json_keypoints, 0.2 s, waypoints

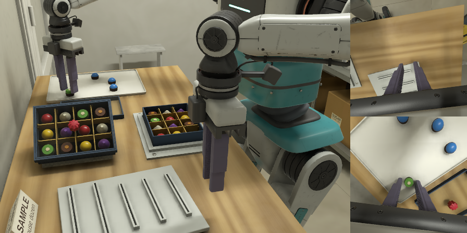R 556 -346 31, 0 0 -100, -59 80 0, 37. L 385 339 87, 0 0 -100, 16 99 0, 28. Base. Camera 647 807 475, -33 -83 -45, -93 37 0
{"right": {"points": [556.7, -345.7, 151.2, 573.4, -368.9, 31.1, 539.3, -322.8, 31.2]}, "left": {"points": [385.1, 338.5, 206.7, 389.1, 362.5, 86.8, 381.6, 315.2, 86.6]}, "base": [0.0, 0.0, 0.000]}

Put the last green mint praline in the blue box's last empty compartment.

{"right": {"points": [556.7, -345.7, 151.3, 571.7, -366.6, 31.3, 541.0, -325.0, 31.4]}, "left": {"points": [384.8, 338.2, 206.7, 389.0, 362.1, 86.8, 381.6, 314.8, 86.6]}, "base": [-0.1, 0.3, -0.001]}
